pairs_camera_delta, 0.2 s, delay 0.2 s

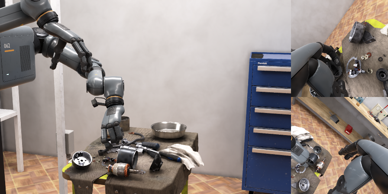R -226 -93 1129, 0 98 21, 96 6 -27, 96, tips 17 -13 122, 29 106 124, 6 107 125, -18 107 121. L -101 167 1270, 27 96 9, 21 -15 97, 18, tips 17 -22 107, 26 -70 109, 6 -44 75, -13 -40 67. Camera 477, 0 -98 -21

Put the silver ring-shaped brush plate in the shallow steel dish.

R: position x=+0 y=+0 z=+1 | L: position x=-6 y=+23 z=-4 rotation rx=-0.6 ry=+2.1 rz=-0.4 grip=+1 thumb thumb_x=+0 thumb_y=+0 thumb_z=+0 index index_x=+0 index_y=+1 index_z=+0 middle middle_x=+0 middle_y=+0 middle_z=+0 ring ring_x=+0 ring_y=+0 ring_z=+0
